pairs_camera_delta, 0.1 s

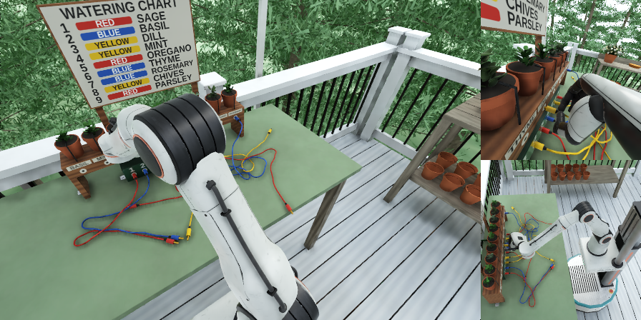R -264 -50 909, -9 30 95, 82 -52 24, 0, tips 24 55 155, 27 75 158, 9 62 103, -14 57 91, -30 56 82. Base. Head -33 44. Camera 721, 0 -72 -69

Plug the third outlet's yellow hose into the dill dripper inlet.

position x=-4 y=-4 z=+2 thumb thumb_x=+1 thumb_y=+5 thumb_z=-3 index index_x=+1 index_y=-5 index_z=-3 middle middle_x=+0 middle_y=+0 middle_z=-4 ring ring_x=-1 ring_y=+1 ring_z=-3 little little_x=+0 little_y=+0 little_z=-2 | base forward=+0 left=+0 turn_left=+0.0
